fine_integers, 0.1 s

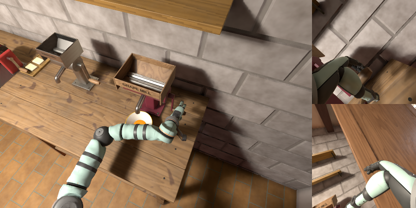R 343 -107 414, 23 97 -5, 89 -19 42, 81, tips 13 -10 103, 18 89 104, 3 90 105. L 711 454 109, 40 37 -84, -62 -57 -55, 65, tips 12 -1 105, 18 -78 106, 3 -78 105. Camera 420 69 908, 20 51 -84, 92 -39 -2
34295,-10726,41406,-12209,-14825,-16465,8060,1260,-1033,10330,1784,8897,10428,338,8962,10529,71110,45438,10851,-23767,10419,-3071,6520,1230,-57,10493,1790,-7844,10562,289,-7828,10535

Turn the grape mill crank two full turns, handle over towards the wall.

34197,-10774,41409,-12198,-14828,-16479,8060,1258,-1031,10331,1785,8896,10429,337,8961,10529,69591,43967,14389,-23774,10427,-3070,6910,1245,202,10484,1784,-8016,10547,295,-8032,10522
